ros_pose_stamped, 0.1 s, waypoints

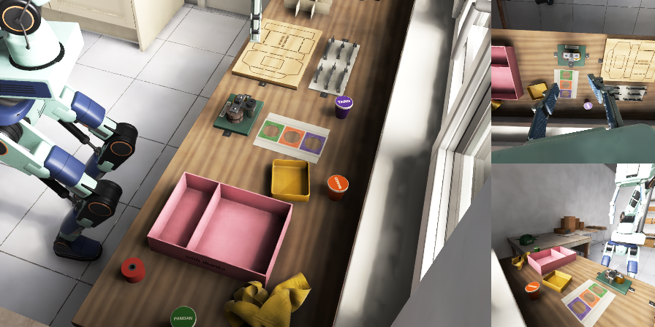R 643 -20 1042, 0 1 -100, -2 100 1, 70. Base. Camera 672 -1063 1732, -3 65 -76, 100 6 2
pose: {position: {x: 0.6433, y: -0.0200, z: 1.0417}, orientation: {x: 0.009, y: -1.000, z: -0.004, w: 0.001}}
gripper: {position: 0.0702}
base: {forward: 0.0000, left: 0.0000, turn_left: 0.000}

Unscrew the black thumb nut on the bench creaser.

pose: {position: {x: 0.6432, y: -0.0209, z: 1.0382}, orientation: {x: 0.015, y: -1.000, z: -0.002, w: 0.004}}
base: {forward: -0.0001, left: 0.0001, turn_left: 0.000}
